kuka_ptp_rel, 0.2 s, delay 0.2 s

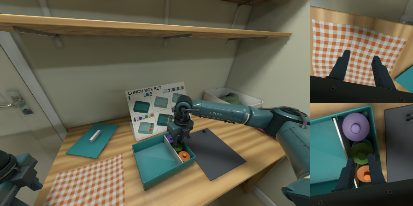R joints 80 54 -83 112 -96 91 48, 423 -222 86, 0 0 -100, 17 -99 0, 25. L joints 134 71 -138 133 -84 77 -32, 328 288 119, 1 0 -100, 100 5 1, 42. Torso joints 327. Base. Camera 117 -24 500, 84 -22 -49, -26 -97 0

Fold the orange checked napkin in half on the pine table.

R: PTP_REL {A1 0.34, A2 -6.08, A3 -0.08, A4 1.64, A5 -0.09, A6 0.68, A7 -4.32}
